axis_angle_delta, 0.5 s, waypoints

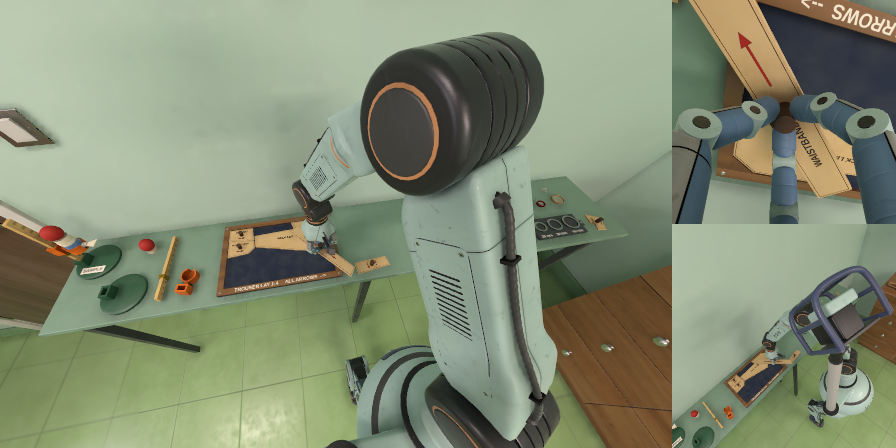R 398 185 94, 1 -1 -100, 26 97 0, 10, tips 0 -12 147, 12 7 147, -12 7 147. Base. Camera 43 198 713, 57 -10 -82, -17 -98 0

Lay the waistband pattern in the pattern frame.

position: -3.0 14.2 -0.5; rotation: 0.00 0.01 1.00 35.4; gripper: 0.0; thumb: 0.0 0.6 -0.3; index: -0.7 -0.4 -0.4; middle: 0.7 -0.4 -0.4
base: 0.0 0.0 0.0
